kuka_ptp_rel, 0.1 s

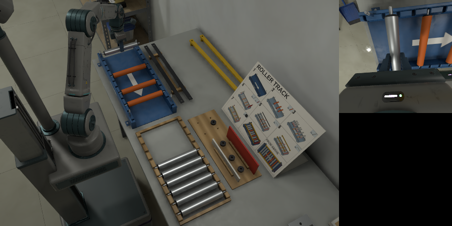R joints -58 36 -4 86 3 59 52, 385 467 924, 0 -1 -100, 2 -100 1, 27. Torso joints 462. Base. Camera 110 -785 1967, 25 56 -79, 91 -41 0

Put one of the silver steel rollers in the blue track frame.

PTP_REL {A1 -0.19, A2 1.37, A3 0.12, A4 -0.13, A5 0.03, A6 -1.24, A7 0.28}
GRIP(14.3)
